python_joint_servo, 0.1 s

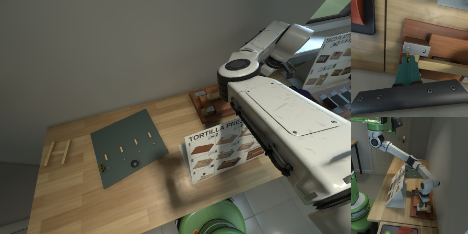R joints 2 67 76 64 -63 -91 -84, 796 -358 148, 0 0 -100, -37 93 0, 3. Torso joints 579. Base. Head -17 63. Camera 503 176 620, 43 -13 -89, -29 -96 0
arm.servo_j([0.042, 1.166, 1.330, 1.113, -1.099, -1.592, -1.475])
arm.gripper.move(0.003)
torso.move(0.579)
base.move(0.000, 0.000, 0.000)
head.move(-0.299, 1.100)

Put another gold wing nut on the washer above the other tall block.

arm.servo_j([0.042, 1.164, 1.330, 1.119, -1.097, -1.594, -1.481])
arm.gripper.move(0.000)
head.move(-0.298, 1.100)
